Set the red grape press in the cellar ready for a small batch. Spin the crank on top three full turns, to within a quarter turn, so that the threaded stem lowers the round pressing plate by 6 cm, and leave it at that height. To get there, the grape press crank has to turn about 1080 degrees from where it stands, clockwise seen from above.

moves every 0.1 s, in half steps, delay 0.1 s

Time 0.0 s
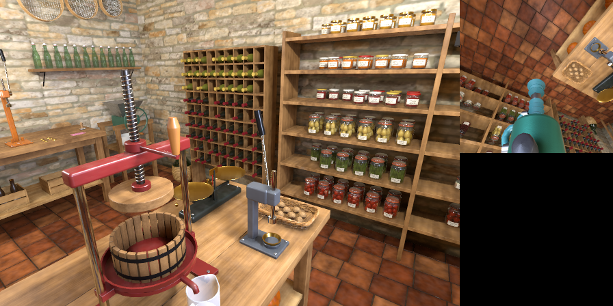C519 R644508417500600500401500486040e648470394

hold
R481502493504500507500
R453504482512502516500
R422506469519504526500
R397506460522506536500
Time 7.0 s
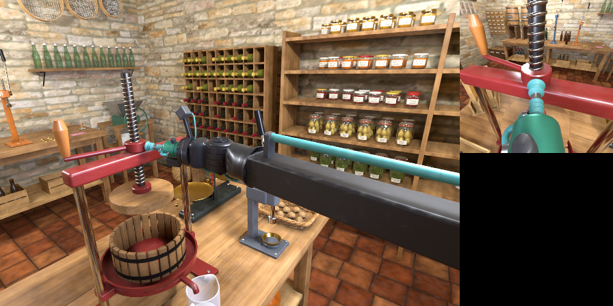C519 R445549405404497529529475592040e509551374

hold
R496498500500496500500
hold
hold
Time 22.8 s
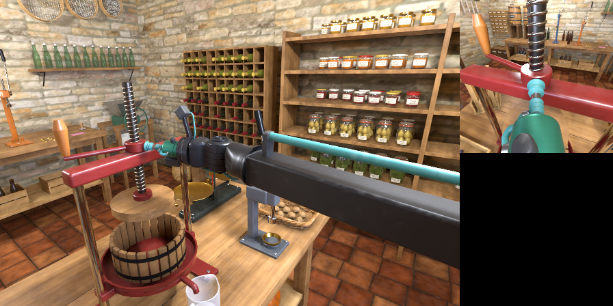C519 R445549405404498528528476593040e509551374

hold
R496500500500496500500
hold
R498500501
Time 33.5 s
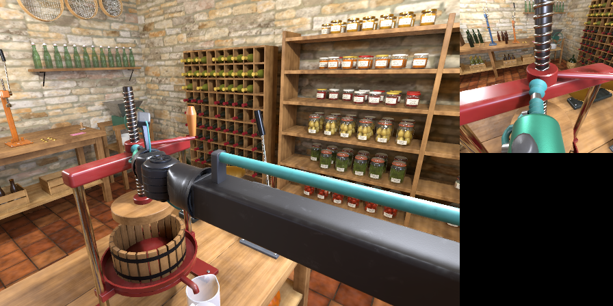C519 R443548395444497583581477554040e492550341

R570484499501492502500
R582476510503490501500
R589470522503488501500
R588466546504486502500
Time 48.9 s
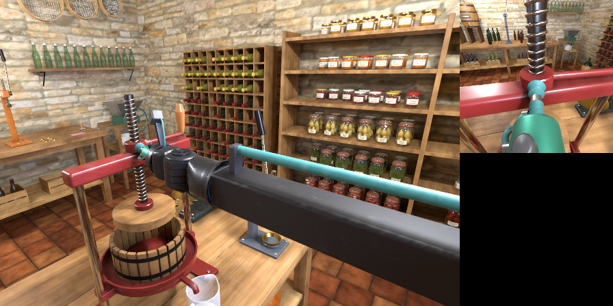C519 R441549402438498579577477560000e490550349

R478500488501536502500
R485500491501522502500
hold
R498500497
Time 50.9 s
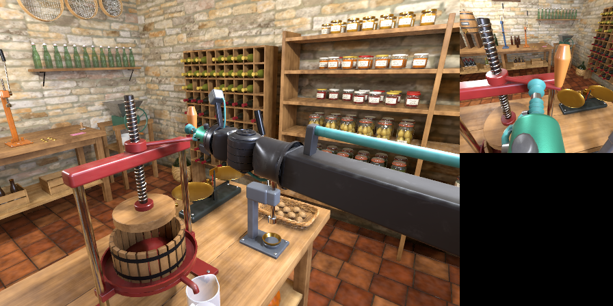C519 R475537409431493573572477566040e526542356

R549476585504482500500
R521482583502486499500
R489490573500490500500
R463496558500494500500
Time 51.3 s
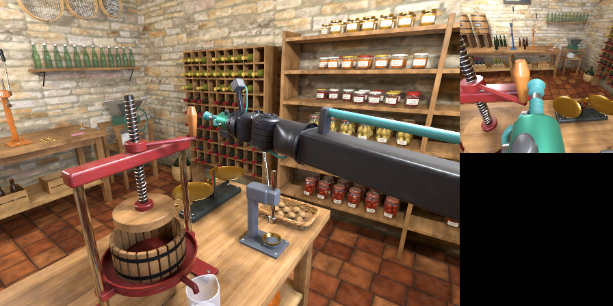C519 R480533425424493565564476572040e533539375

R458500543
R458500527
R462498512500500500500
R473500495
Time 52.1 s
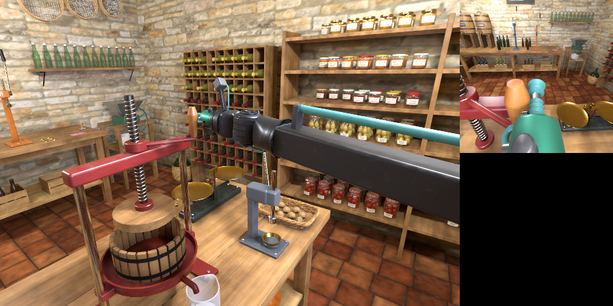C519 R471534427423493563562476574040e525539378

R514498447502492499500
R511500434502492499500
R507500425500492500500
R504500415500490500500
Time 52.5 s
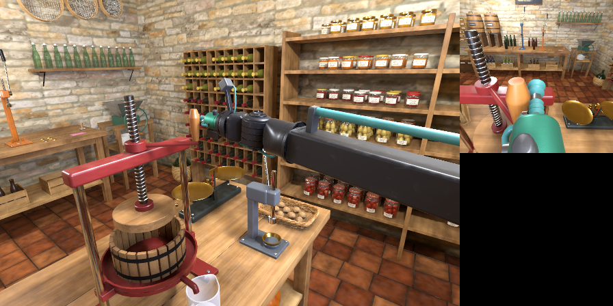C519 R474533414419493558558475578040e530539368

R499500408500490500500
R495500409500492500500
R488498418500494500500
R483498435500494500500
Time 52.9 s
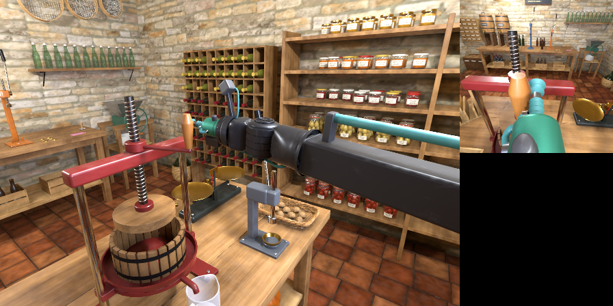C519 R472534396416493553553475581040e531539353

R483500450
R488500470
R497500488
hold
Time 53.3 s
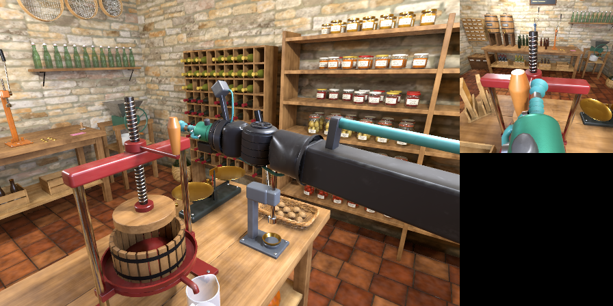C519 R470533389415493552552475582040e529539347

hold
R518496505
R537494510501498502500
R555488501
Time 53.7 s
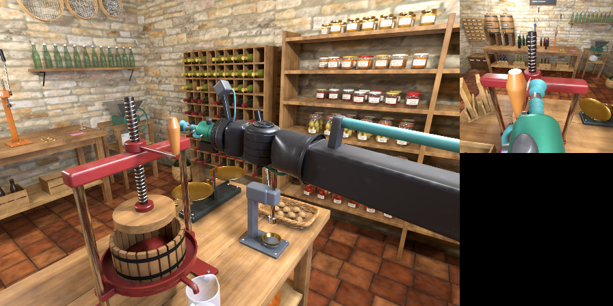C519 R473533390415492551552475582040e532539348

R560484483503500501500
R569476464503500501500
R577474454504500502500
R584470450502500503500
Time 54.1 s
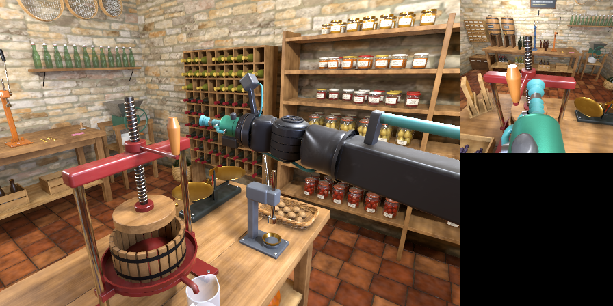C519 R487529385415490551552474581040e546536342

R579466448502500503500
R575464446505500504500
R567468449
R541482467
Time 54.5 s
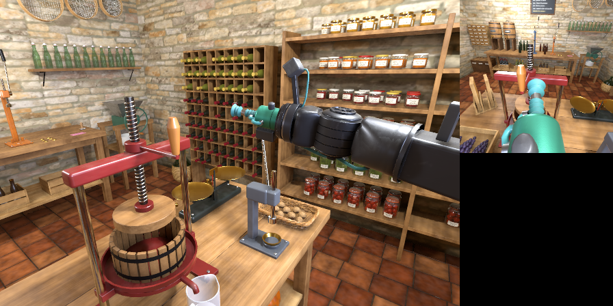C519 R503522374415487551552473581040e561532331

R515492486501500502500
R500498500
hold
hold
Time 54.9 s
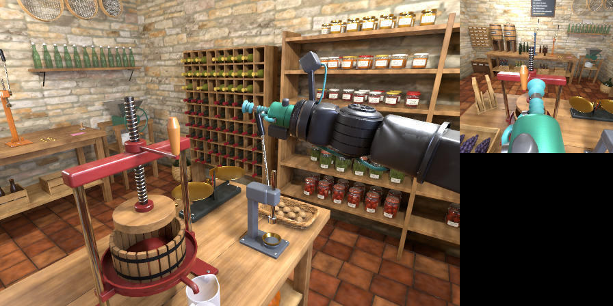C519 R505521372415486551553473581040e563531330

hold
hold
hold
R500500500
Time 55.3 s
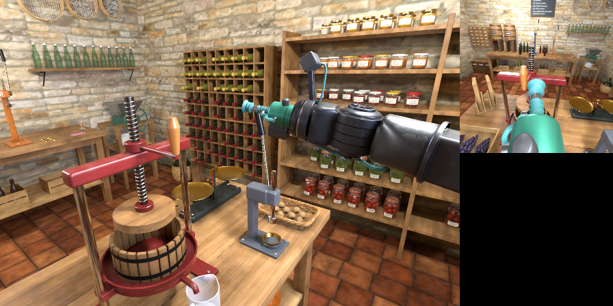C519 R505521372415486551553473581040e563531330

hold
hold
hold
hold
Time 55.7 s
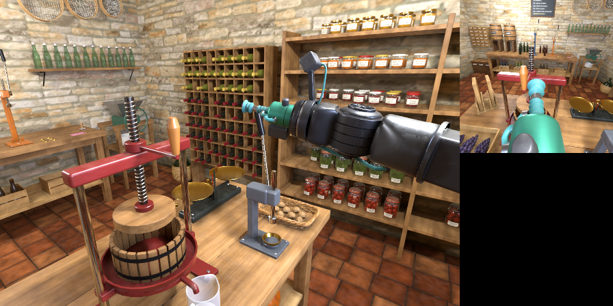C519 R504521372415486551553473581040e563531330

done
